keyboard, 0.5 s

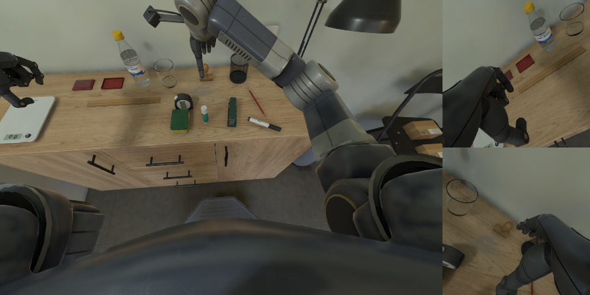R -65 349 479, 0 100 0, -8 0 100, 96, tips 15 -12 123, 21 106 124, 4 106 125, -13 107 122, -28 104 102. L -480 314 307, 0 100 -1, 7 -1 -100, 31, tips 15 -14 109, 16 -77 108, 6 -43 74, -10 -40 67, -21 -39 59. Camera 535, 0 90 43, 100 0 0

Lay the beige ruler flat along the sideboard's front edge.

L> d41 f51 w89 x3 thumb 1 -2 -2 index 1 2 -2 middle 0 0 1 ring 0 0 -1 little -1 0 1
